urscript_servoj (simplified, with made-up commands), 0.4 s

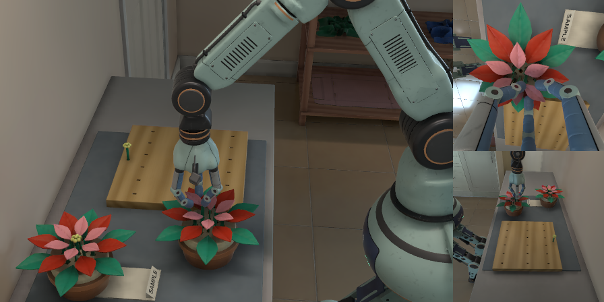R joints -6 20 109 2 45 29, 429 52 150, -5 3 -100, 91 -41 -6, 21, tips 0 -14 148, 18 11 146, -18 11 147. Torso joints 254. Base. Camera 318 1021 976, 5 -81 -59, -100 -7 2
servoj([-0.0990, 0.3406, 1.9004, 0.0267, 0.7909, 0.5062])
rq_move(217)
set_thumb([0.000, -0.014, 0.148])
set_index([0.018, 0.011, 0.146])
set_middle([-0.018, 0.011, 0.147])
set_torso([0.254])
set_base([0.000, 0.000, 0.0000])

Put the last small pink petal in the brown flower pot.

servoj([-0.1416, 0.3047, 1.9909, -0.1072, 0.6383, 0.6592])
rq_move(245)
set_thumb([0.000, -0.009, 0.146])
set_index([0.014, 0.011, 0.145])
set_middle([-0.015, 0.010, 0.145])
